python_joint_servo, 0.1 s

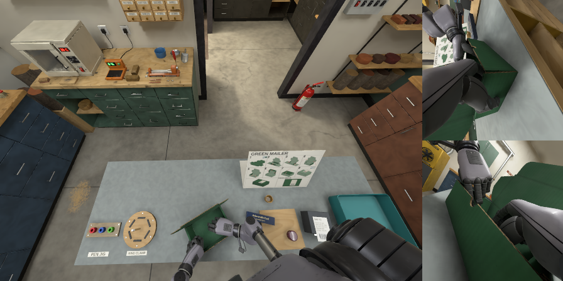R joints -34 -6 83 94 -48 -128, 153 -5 23, 34 43 -84, 52 65 55, 16, tips 16 33 123, 22 65 125, 5 64 125, -11 40 66, -27 38 60. L joints -45 -7 103 56 -42 -152, 143 120 33, 64 3 -77, 5 100 9, 22, tips 14 -31 123, 22 -69 125, 5 -65 124, -11 -41 62, -27 -38 56. Torso joints 739. Base. Camera 217 -29 973, 41 -21 -89, -46 -89 0
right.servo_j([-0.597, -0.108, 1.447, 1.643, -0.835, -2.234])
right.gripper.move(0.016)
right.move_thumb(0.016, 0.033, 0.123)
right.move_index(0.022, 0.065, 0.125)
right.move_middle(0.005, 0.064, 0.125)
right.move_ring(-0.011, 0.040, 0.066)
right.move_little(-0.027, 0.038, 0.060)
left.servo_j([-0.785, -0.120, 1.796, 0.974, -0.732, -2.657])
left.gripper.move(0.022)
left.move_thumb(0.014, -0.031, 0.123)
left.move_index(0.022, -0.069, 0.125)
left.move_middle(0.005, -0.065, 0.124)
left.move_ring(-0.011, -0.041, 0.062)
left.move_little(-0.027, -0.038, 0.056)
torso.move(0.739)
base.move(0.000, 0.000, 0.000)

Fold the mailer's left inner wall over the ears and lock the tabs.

right.servo_j([-0.585, -0.102, 1.414, 1.658, -0.832, -2.262])
right.gripper.move(0.052)
right.move_thumb(0.012, -0.002, 0.124)
right.move_middle(0.005, 0.064, 0.126)
right.move_little(-0.027, 0.038, 0.059)
left.servo_j([-0.785, -0.111, 1.800, 0.974, -0.734, -2.648])
left.gripper.move(0.005)
left.move_thumb(0.015, -0.042, 0.121)
left.move_index(0.021, -0.058, 0.123)
left.move_middle(0.005, -0.061, 0.123)
left.move_ring(-0.011, -0.041, 0.061)
left.move_little(-0.027, -0.039, 0.055)
torso.move(0.738)
